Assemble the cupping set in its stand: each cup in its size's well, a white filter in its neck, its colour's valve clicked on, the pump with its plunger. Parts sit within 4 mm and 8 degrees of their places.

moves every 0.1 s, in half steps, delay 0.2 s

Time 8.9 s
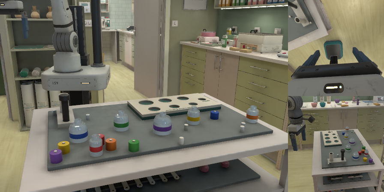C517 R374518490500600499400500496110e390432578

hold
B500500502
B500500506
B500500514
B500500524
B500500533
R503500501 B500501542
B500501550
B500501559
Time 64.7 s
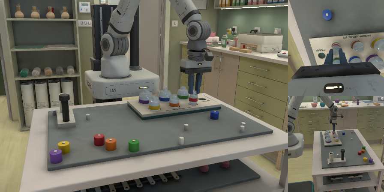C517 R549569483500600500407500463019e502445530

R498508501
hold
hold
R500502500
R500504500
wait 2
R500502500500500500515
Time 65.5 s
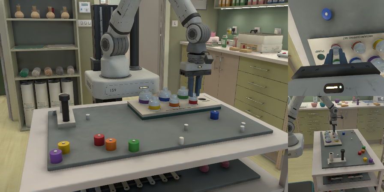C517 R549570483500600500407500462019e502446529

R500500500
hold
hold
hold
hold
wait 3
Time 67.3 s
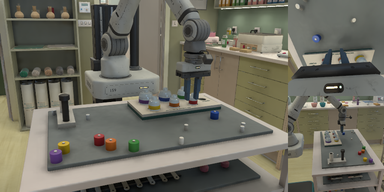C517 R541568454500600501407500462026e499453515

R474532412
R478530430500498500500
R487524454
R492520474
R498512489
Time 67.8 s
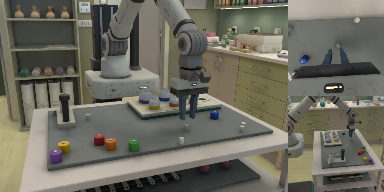C517 R534576433500600501408500462026e499465500

R498506497
hold
R500500500
hold
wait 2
R501504502
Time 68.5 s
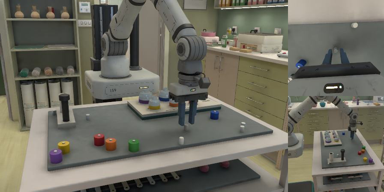C517 R534578432500600501408500462026e499466499

R501508502
R501510502
R500508500500500500484
R500506500
R500504500
hold
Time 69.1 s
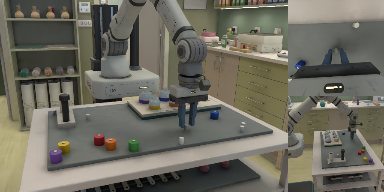C517 R534580432500600500408500462026e500467498

hold
hold
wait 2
R497488507
R490474514
R477458534
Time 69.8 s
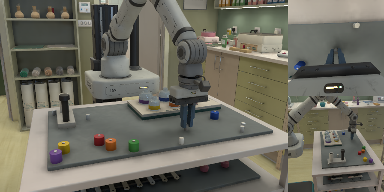C517 R534580432500600501408500462012e500467499

R461452554
R450448573
R444450582
R441452586500500500500
R443456585
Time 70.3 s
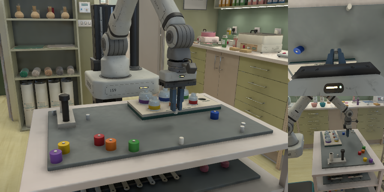C517 R524568447500600500408500462012e491451512

R449464576
R457474562
R469488544
R481500529
R490506514
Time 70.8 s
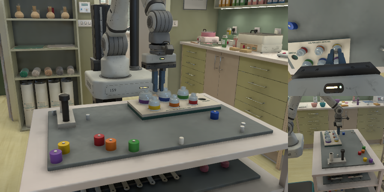C517 R511560465500600500408500462012e482440528

R498504504
R500502500
hold
hold
hold
hold
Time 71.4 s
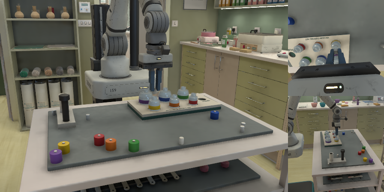C517 R510561467500600500408500462012e481439529

R500506500
R500512500
R500514500
R500514500
R500514500
R500516500
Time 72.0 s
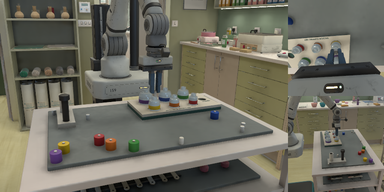C517 R510564467500600500408500462012e482440527

R498514501
R498510501
R500504500
hold
hold
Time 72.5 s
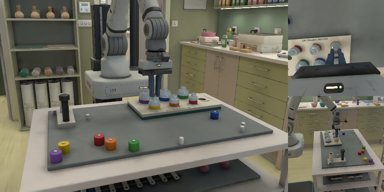C517 R510566467500600500408500462012e483441525

R500502500500500500514
hold
R500500500
hold
hold
hold
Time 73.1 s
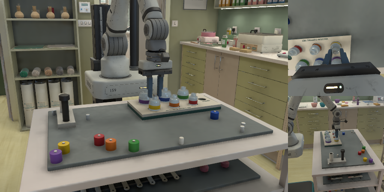C517 R510567467500600500408500462026e483441525

R499486498500504500500
R492474498500510500500
R467474493498520501500
R441482486500528500500
R416496478500532500500
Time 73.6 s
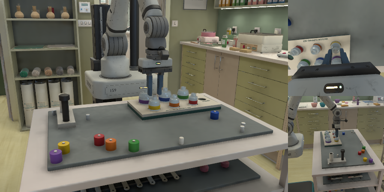C517 R509563466500600500406500466026e481440528

R403510475500532500500
R399520477500532500500
R399526477500532500500
R401528476499534503500
R401530476499534503500
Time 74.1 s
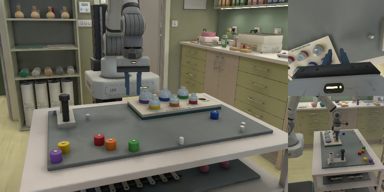C517 R485565461501600500400501495026e471440524

R403532475498532501500
R406534477500532500500
R421532482501532502500
R440528484499532503500
R462522489498528501500
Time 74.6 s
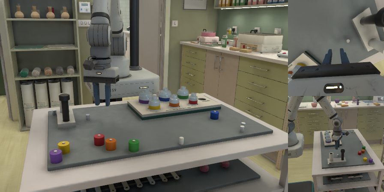C517 R460573454501600500403501525026e461445514

R477516494498522501500
R489510498500512500500
R497506499
hold
hold
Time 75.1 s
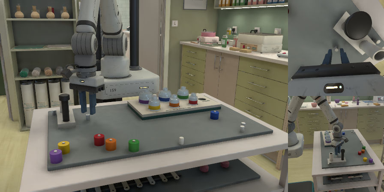C517 R452578452500600500410500543026e458448511

hold
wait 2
R497504499
R496508498
R496510498
R499510498500500500484
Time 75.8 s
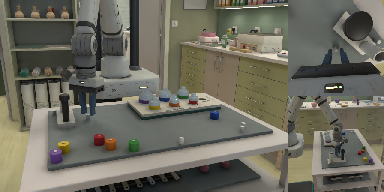C517 R452579452500600500410500543026e458448510

R500506500
hold
hold
R500500500
hold
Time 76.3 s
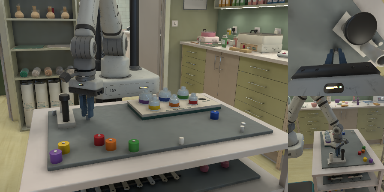C517 R451580452500600500410500543013e457449509

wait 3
R505490504
R514478510
R531468522
R551464534
R569460543
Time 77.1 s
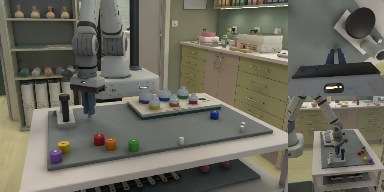C517 R455577454500600500410500543012e459446513

R579460551
R582462556
R584464555
R584464555500500500500
R584466555
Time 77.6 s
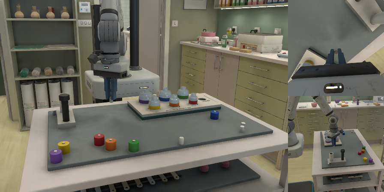C517 R475567467500600500410500543012e468438528

R585470557
R583474553
R570480545
R556486535
R538496525
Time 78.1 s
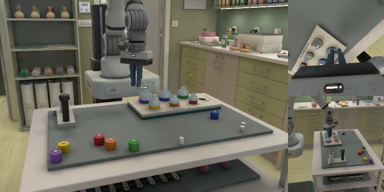C517 R496559482500600499410500543012e473434542

R525502517
R513504508
R506504501
hold
hold
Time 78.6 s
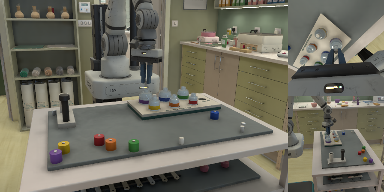C517 R502559486500600500410500543012e475433544

hold
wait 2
R498504501
R498510504
R499514503
R500514500
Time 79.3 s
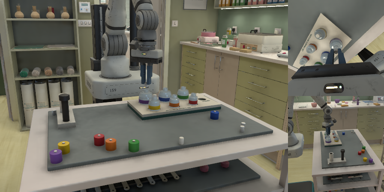C517 R502560486500600500410500543012e475433543

R500516500
R498516501
R500514500
R500510500
hold
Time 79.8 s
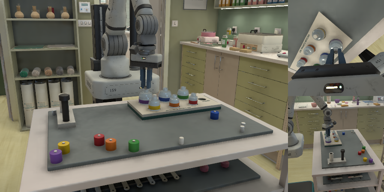C517 R502564486500600500410500543012e477435540

hold
R500502500500500500514
R500500500
hold
hold
hold
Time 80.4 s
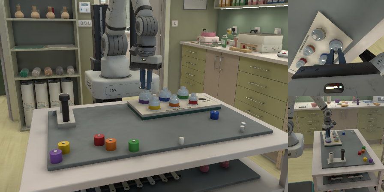C517 R502565486500600500410500543022e477435539

hold
R501486497
R504474488
R513472461
R522482428
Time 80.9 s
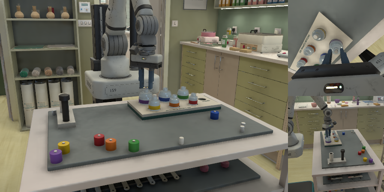C517 R503562485500600500410500543026e476434541

R530498404501498502500
R534510394
R534518392
R533522390
R533526390499498498500
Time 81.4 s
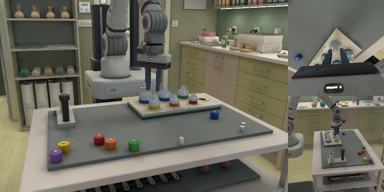C517 R510562461499600500409499542026e483442524

R534526392
R534526392
R535528393498498501500
R534530394
R533530397
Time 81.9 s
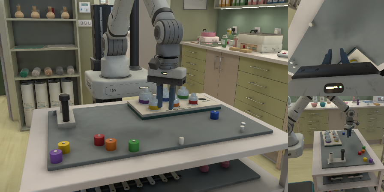C517 R519569432499600501409499541026e490458503

R528530408499498498500
R523528425
R517524449
R511518469
R505512485
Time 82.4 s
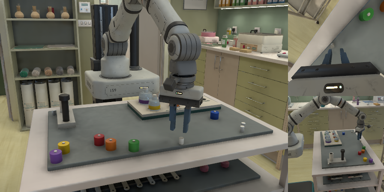C517 R526576410500600501408499540026e496478488

hold
R499502498
R500500500
hold
hold
hold
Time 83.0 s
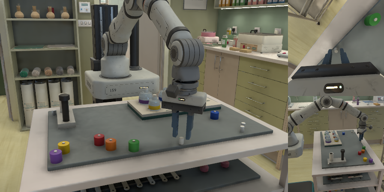C517 R527578408500600500408500540026e496481487

R498504501
R499508503
R501510502
R501508502500500500484
R500506500
hold
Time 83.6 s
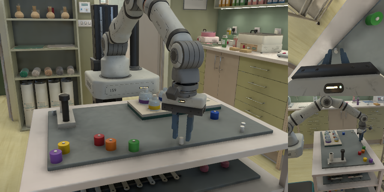C517 R527580409500600500408500540023e496481486

hold
R500500500
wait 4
R500490507
R500478519
R501468545
R503464570
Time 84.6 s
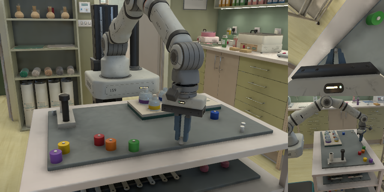C517 R527579409500600500408500540012e496479488

R504462590
R505462602
R503466608
R503468608
R503468608
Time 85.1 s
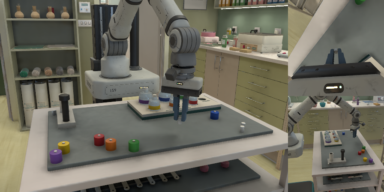C517 R528570431500600500408500540012e495459504

R503470608
R505472609
R504474605
R504480590
R503488574
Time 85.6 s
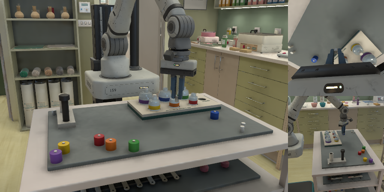C517 R529562459500600500408500540012e491444523

R502498551
R500504533
R499504517
R502502506
R501502502
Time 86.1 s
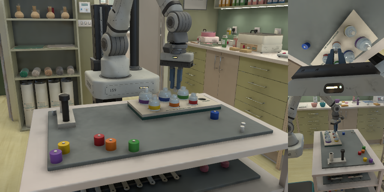C517 R529561475500600500408500540012e489440531

hold
hold
hold
hold
R500506500
R498512501
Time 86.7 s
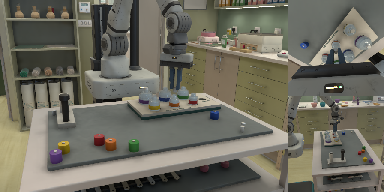C517 R529561475500600500408500540012e490440531

R498514501
R498514501
R500514500
R500516500
R500514500
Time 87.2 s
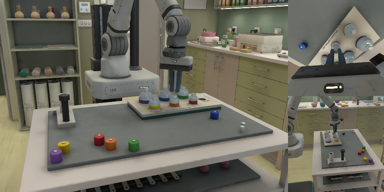C517 R529565475500600500408500540012e491441529

R500510500
hold
hold
R500502500
R500504500
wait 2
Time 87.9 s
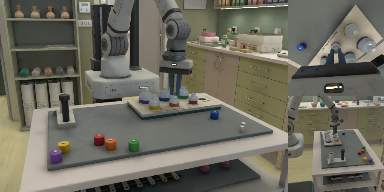C517 R529567475500600500408500540012e492442528

R500502500500500500514
R500500500
hold
hold
hold
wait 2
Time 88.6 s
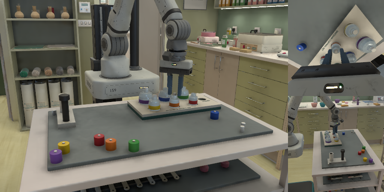C517 R529567475500600500408500540026e492442528

R502486499
R508474495500498500500
R531472478
R555482459500496500500
R575498444
R584512435500496500500
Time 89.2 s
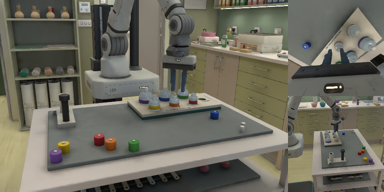C517 R535562470500600500408500538026e494443527

R588520433500496500500
R586524434500496500500
R587528436500496500500
R587530436497496499500
R584532435497496499500
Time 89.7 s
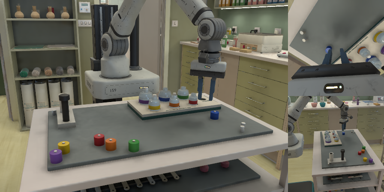C517 R558567454499600501406499535026e509459514

R581532438499496498500
R570530447
R558528457499496498500
R538522470
R522518483
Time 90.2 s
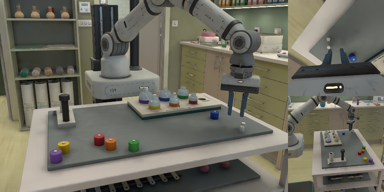C517 R578575439500600500405500532026e522480503

R509512492
R503506498500498500500
hold
hold
hold
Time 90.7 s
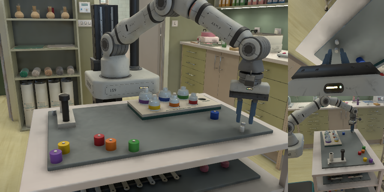C517 R581578436500600500405500530026e524486501

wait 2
R498504501
R498508501
R499510503
R499510503500500500484
R498508501
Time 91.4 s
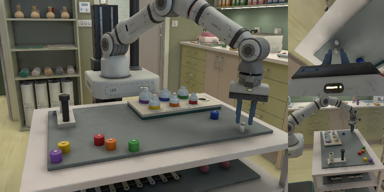C517 R581579437500600500405500530026e524486501

hold
hold
hold
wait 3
R497488507
R489476517
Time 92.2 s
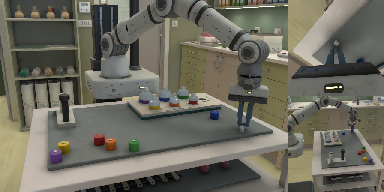C517 R581581437500600500405500530012e524486501

R475464538
R459460558
R447458575
R440460584
R439462590
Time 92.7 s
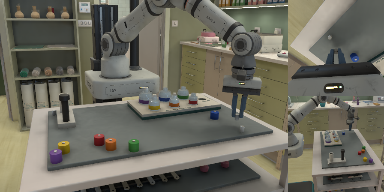C517 R575573446500600500405500530012e518470509

R438464591
R438466591
R438468588
R445476577
R455484563
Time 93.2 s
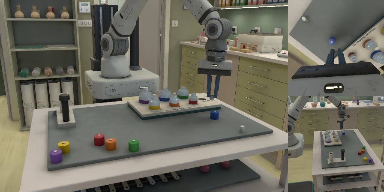C517 R558564469500600499405500530012e505449525

R467494545
R481502529
R490506514
R496504505
hold
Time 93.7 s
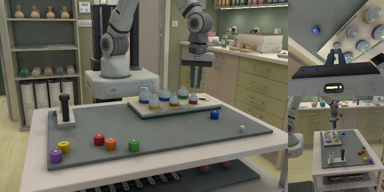C517 R549562482500600500405500530012e499443532

R500500500
hold
hold
hold
R501504502
R501510502
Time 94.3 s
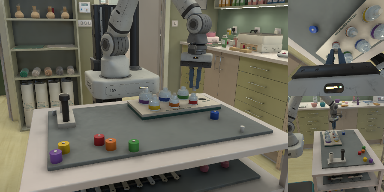C517 R549562482500600500405500531012e499443532

R501514502
R498514501
R498516501
R500516500
R500514500
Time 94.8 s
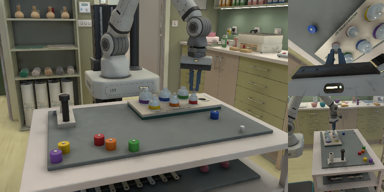C517 R549566483500600500405500531012e500444531

R500510500
hold
R500502500
hold
hold
R500500500
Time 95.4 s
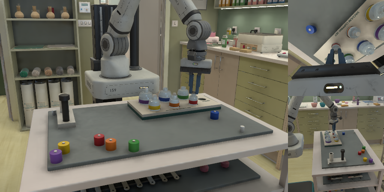C517 R549568483500600500405500531012e501445530

hold
hold
hold
R500500500500500500514
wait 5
R502488499
R503476493
